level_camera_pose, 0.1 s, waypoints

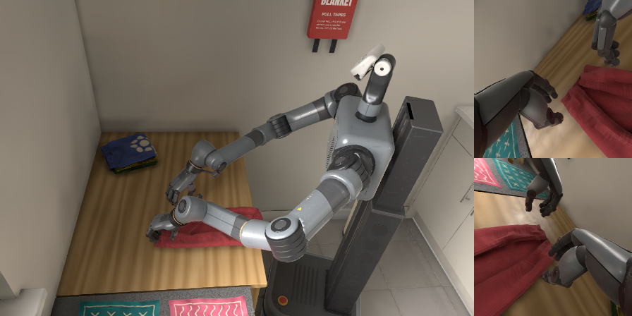R -128 1069 980, 1 100 -1, -82 0 -58, 34, tips 17 22 124, 26 72 125, 6 72 124, -15 72 121. L -173 1073 815, 1 100 0, 98 -1 -22, 33, tips 17 -22 124, 26 -72 125, 6 -71 125, -15 -72 121. Base. Camera 1156, 5 65 76, 100 -8 0
R468767495501600499418500442034t500500500i500500500m500500500r500500500 L457768454501600500598499478033t500500500i500500500m500500500r500500500 B500500500

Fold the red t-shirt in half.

R468767499501600499418500442033 L456768458501600500598499479033i500500499m500501500 B500500519
